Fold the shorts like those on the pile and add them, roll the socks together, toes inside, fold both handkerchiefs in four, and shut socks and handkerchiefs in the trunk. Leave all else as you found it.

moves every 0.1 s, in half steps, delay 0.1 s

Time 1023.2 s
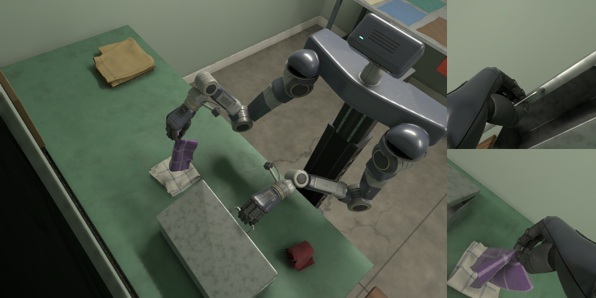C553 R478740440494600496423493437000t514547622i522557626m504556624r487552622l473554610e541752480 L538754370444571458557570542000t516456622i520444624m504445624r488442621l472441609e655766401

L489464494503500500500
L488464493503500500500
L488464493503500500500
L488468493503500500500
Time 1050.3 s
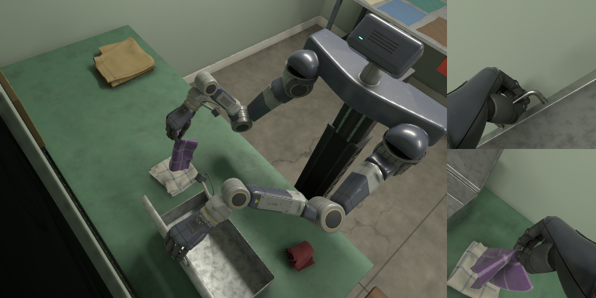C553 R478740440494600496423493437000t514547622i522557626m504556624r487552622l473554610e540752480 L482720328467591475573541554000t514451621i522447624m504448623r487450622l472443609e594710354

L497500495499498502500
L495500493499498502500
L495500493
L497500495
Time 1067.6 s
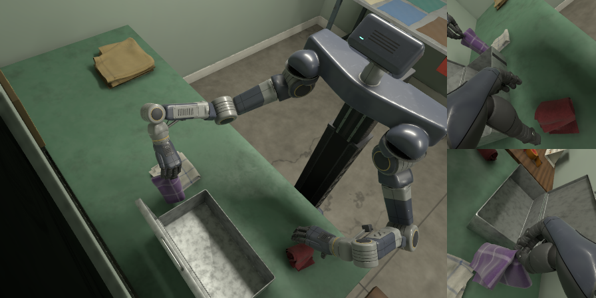C553 R473750408492599494560500420000t513548621i522557625m504557625r487552622l473554610e519725465 L599762349498600502570503428095t515508624i521398625m504398625r487398622l472399604e676749354

hold
hold
hold
hold
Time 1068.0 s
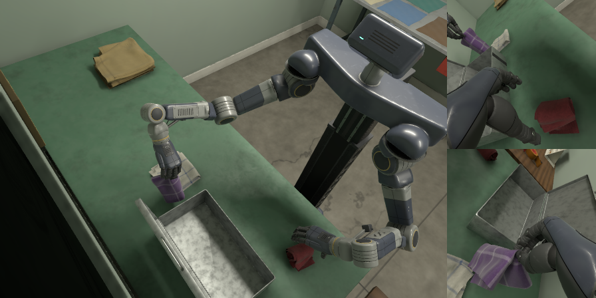C553 R473750408492599494560500420000t513548621i522557625m504557625r487552622l473554610e519725465 L599762349498600502570503428095t515508624i521398625m504398625r487398622l472399604e676749354

hold
hold
hold
hold
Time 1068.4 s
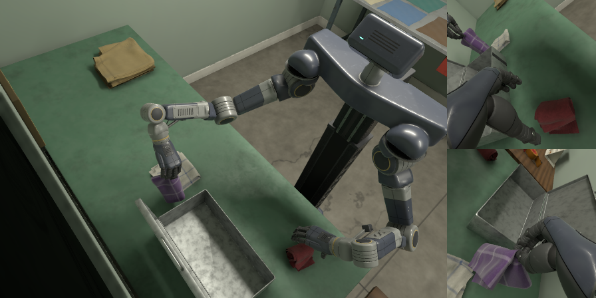C553 R473750408492599494560500420000t513548621i522557625m504557625r487552622l473554610e519725465 L599762349498600502570503428095t515508624i521398625m504398625r487398622l472399604e676749354

hold
hold
hold
hold
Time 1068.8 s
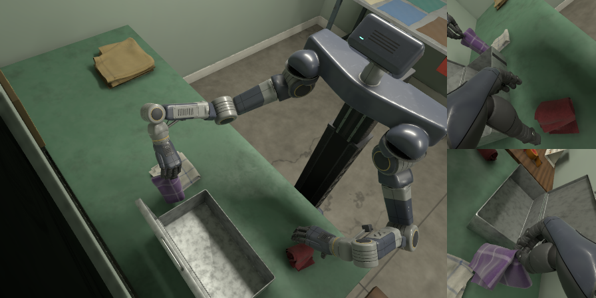C553 R473750408492599494560500420000t513548621i522557625m504557625r487552622l473554610e519725465 L599762349498600502570503428095t515508624i521398625m504398625r487398622l472399604e676749354

hold
hold
hold
hold
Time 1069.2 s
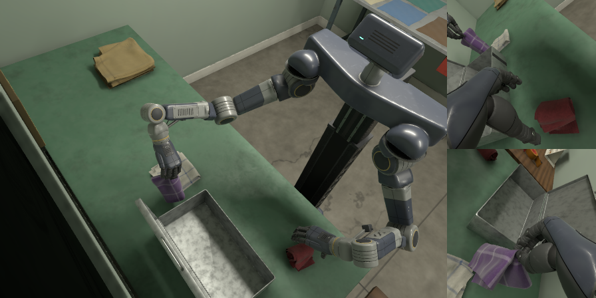C553 R473750408492599494560500420000t513548621i522557625m504557625r487552622l473554610e519725465 L599762349498600502570503428095t515508624i521398625m504398625r487398622l472399604e676749354

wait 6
R509504492502500501500
R517510483
R519512480502500501500
R518512481503500503500
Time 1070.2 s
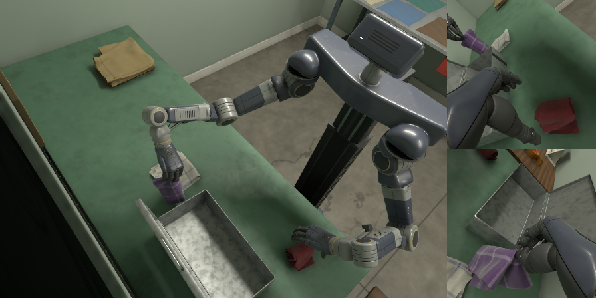C553 R475751405491599495560501420000t513548621i522557625m504557625r487552622l473554610e520726465 L599762349498600502570503428095t515508624i521398625m504398625r487398622l472399604e676749354

R517512480
R517512480502500501500
R518512481502500501500
R518512481503500503500
